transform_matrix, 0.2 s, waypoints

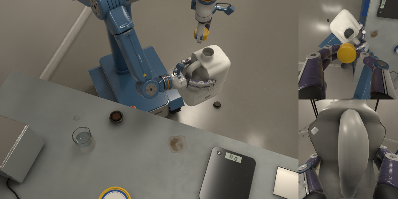R 618 113 1068, 0 98 -20, 100 1 6, 112, tips 0 -68 143, 12 62 147, -12 60 146. L 596 99 1266, 0 0 -100, 74 -67 0, 37, tips 0 25 145, 12 -28 146, -12 -30 146. Camera 1166 -308 2036, -47 17 -87, 41 91 -5
right matrix: -0.064 0.998 -0.002 0.618 0.195 0.015 0.981 0.113 0.979 0.062 -0.195 1.068; gripper: 0.112; thumb: 0.000 -0.068 0.143; index: 0.012 0.062 0.147; middle: -0.012 0.060 0.146
left matrix: 0.673 0.740 0.003 0.596 0.740 -0.673 0.000 0.099 0.002 0.002 -1.000 1.266; gripper: 0.037; thumb: 0.000 0.025 0.145; index: 0.012 -0.028 0.146; middle: -0.012 -0.030 0.146

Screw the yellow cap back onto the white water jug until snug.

right matrix: -0.063 0.998 -0.002 0.616 0.191 0.014 0.981 0.112 0.979 0.062 -0.192 1.073; gripper: 0.097; thumb: 0.000 -0.020 0.143; index: 0.012 0.027 0.147; middle: -0.012 0.023 0.145
left matrix: 0.671 0.741 0.001 0.596 0.741 -0.671 -0.019 0.101 -0.014 0.013 -1.000 1.265; gripper: 0.022; thumb: 0.000 -0.007 0.131; index: 0.012 0.002 0.134; middle: -0.012 -0.003 0.138
